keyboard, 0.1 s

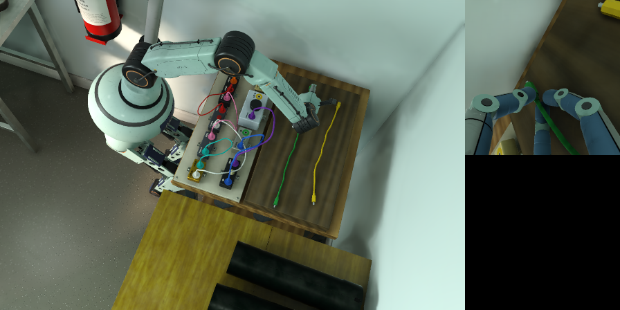R 402 1343 903, 26 55 79, -17 83 -53, 9, tips 0 -18 147, 8 4 146, -8 5 147. Base. Camera 2196, 7 90 43, 100 -8 0

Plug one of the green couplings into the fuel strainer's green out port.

> r7 x3 thumb 0 2 0
